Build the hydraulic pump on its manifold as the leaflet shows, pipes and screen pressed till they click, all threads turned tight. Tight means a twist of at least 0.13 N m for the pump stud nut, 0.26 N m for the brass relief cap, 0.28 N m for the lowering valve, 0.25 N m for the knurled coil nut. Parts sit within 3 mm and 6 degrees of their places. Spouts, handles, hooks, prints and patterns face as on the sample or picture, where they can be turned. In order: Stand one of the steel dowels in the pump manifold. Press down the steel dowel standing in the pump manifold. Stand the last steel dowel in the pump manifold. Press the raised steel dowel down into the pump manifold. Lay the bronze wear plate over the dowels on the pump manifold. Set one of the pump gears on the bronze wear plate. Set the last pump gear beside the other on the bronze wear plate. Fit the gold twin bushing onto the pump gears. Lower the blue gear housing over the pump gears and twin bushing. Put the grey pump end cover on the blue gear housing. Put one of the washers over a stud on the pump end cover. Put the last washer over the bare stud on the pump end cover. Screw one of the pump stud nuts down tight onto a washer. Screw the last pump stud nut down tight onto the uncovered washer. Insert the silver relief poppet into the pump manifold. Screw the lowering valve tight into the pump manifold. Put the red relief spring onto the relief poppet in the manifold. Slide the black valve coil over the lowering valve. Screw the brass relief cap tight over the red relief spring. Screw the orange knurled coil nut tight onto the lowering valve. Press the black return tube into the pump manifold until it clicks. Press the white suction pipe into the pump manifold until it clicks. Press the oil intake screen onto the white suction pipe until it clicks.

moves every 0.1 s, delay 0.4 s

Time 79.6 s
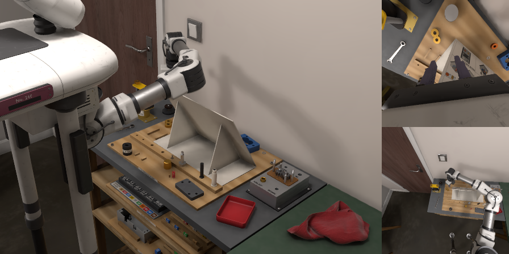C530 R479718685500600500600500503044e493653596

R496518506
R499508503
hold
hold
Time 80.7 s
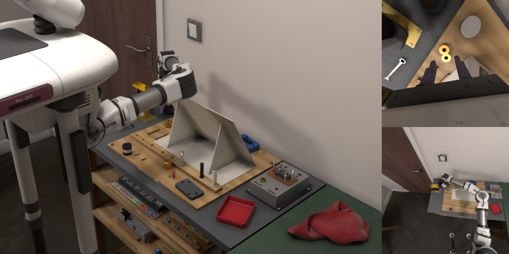C530 R474736693500600500600500502044e488663605

Re489477505
hold
R500500499
hold
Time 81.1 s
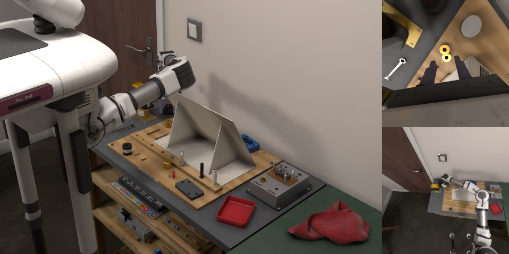C530 R474736693500600500600500503044e484652607

hold
hold
R500505500
R500512500
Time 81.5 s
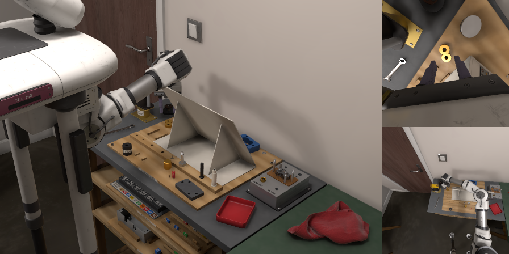C530 R474736693500600500600500503044e483649607

R500518500
R500522500
R500523500
R500521500
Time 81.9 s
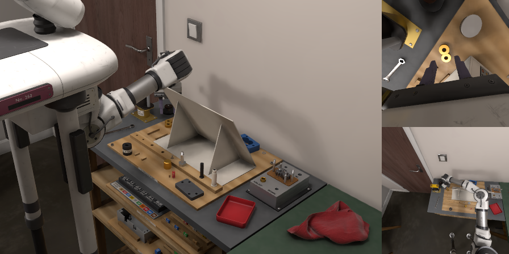C530 R474739693500600500600500503044e483650607

R500515500
R500509500
hold
hold
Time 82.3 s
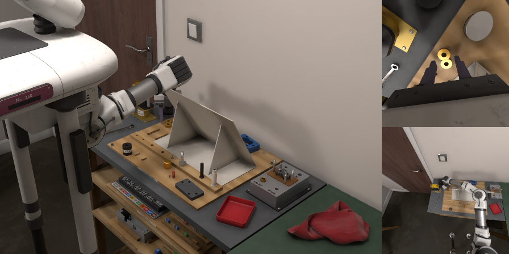C530 R474748693500600500600500503044e483655609

R500500500500500499460
R500500500500500499460
R500500500500500500460
hold
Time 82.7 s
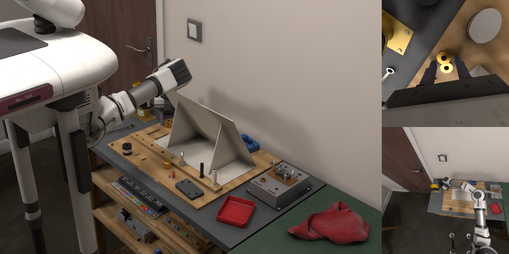C530 R474751693500600500600500503044e483657609

R500500500500500500467
Re499498500
hold
hold
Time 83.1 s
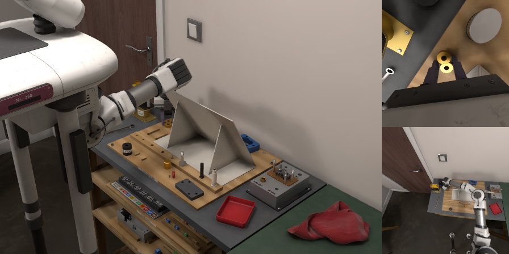C530 R474751693500600500600500502030e483657610

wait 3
R500493500
R500484500
R501470500500498500500
R503458499500496500500
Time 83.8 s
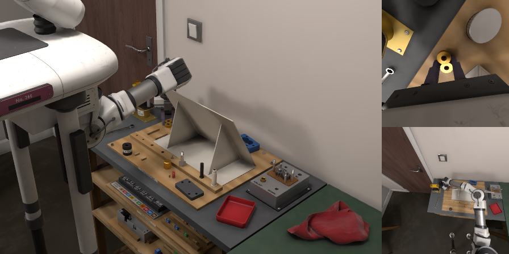C530 R474751693501600500600499503029e483656610

R506450496500495500500
R510449492500495500500
R517454487500494500500e510482480
R524463481500494501500e516490474
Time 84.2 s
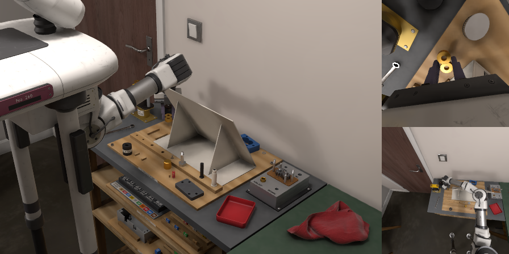C530 R474738693501600500600499505029e483650607

R533477473500494501500e523501468
R538489466499494500500e524504464
R540499463499494500500e520500463
R539503462500494500500
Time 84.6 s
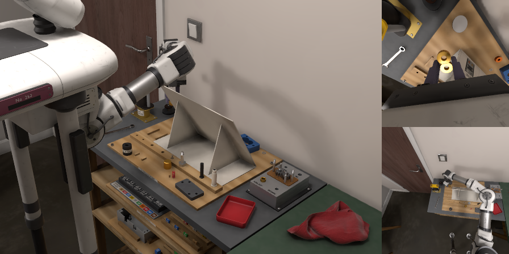C530 R481719687500600501599500514029e487641598

R538504460500494500500
R537503459500494500500
R537502459500494500500
R536501459500494500500
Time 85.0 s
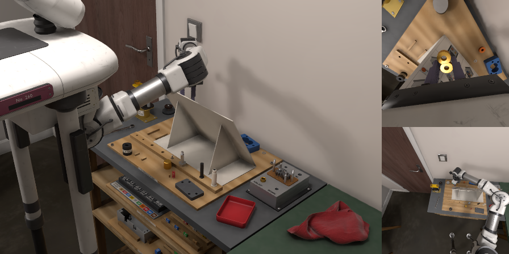C530 R498717671500600501597500523029e497642582

R535500458499494500500
R535499457499494500500
R535498457500494500500
R535498457500494500500
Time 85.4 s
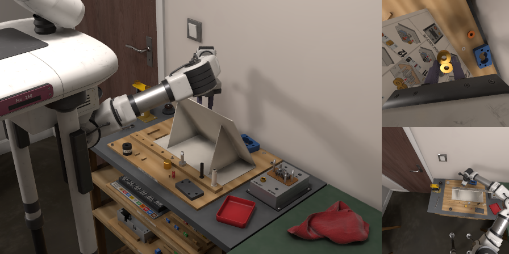C530 R514718653500600501595499532029e502642564

R535498458500493500500
R536498458500493500500
R536498458500494500500
R535497458499494500500
